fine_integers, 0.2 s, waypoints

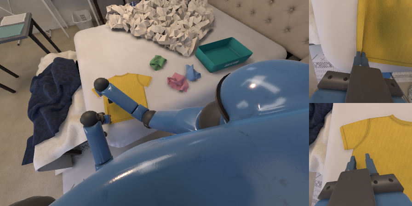R 633 93 69, 51 13 -85, 26 -97 0, 31. L 429 152 14, 25 -6 -97, -23 -97 0, 3. Base. Camera 88 -29 691, 42 -22 -88, -45 -89 0
63346,9288,6861,-29330,-3832,-8405,3075,42910,15204,1395,30638,-3498,4021,329,0,0,0

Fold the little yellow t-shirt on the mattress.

65688,11444,6152,-29171,-4043,-8435,3075,42903,15202,1386,30640,-3496,4020,266,7,4,0
